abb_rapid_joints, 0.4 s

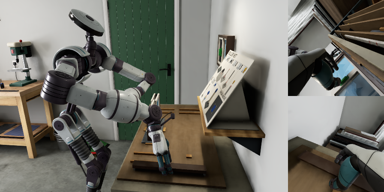R joints 110 72 -114 106 -135 76 -38, 669 -556 49, 30 7 -95, 3 -100 -7, 64, tips 21 16 153, 30 100 154, 6 101 154. L joints 82 28 -126 133 -60 -77 0, 439 -104 109, 98 -13 17, 10 98 17, 27, tips 21 -34 153, 30 -82 155, 6 -82 154. Torso joints 488. Base. Camera 731 -1445 653, -18 94 -28, 98 17 -4
T_ROB_R: MoveAbsJ [110.0,72.5,-113.9,105.7,-135.4,76.1,-37.6], vmax, fine, tool0;
T_ROB_R: g_MoveTo 64.0;
T_ROB_R: Set_thumb [21.3,16.0,153.0];
T_ROB_R: Set_index [29.9,100.1,154.5];
T_ROB_R: Set_middle [5.8,100.6,154.1];
T_ROB_L: MoveAbsJ [82.1,28.5,-125.6,132.9,-59.6,-76.8,-0.3], vmax, fine, tool0;
T_ROB_L: g_MoveTo 27.4;
T_ROB_L: Set_thumb [21.0,-34.2,152.9];
T_ROB_L: Set_index [29.6,-82.2,154.7];
T_ROB_L: Set_middle [6.1,-81.9,154.2];
Set_torso [488.2];
Set_base [0.0,0.0,0.0];

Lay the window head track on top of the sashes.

T_ROB_R: g_MoveTo 49.2;
T_ROB_R: Set_thumb [21.3,23.3,153.0];
T_ROB_R: Set_index [29.9,91.6,154.5];
T_ROB_R: Set_middle [5.8,92.7,154.1];
T_ROB_L: g_MoveTo 27.2;
T_ROB_L: Set_thumb [21.0,-34.4,152.9];
T_ROB_L: Set_index [29.6,-81.9,154.1];
Set_base [0.0,-0.1,0.0];
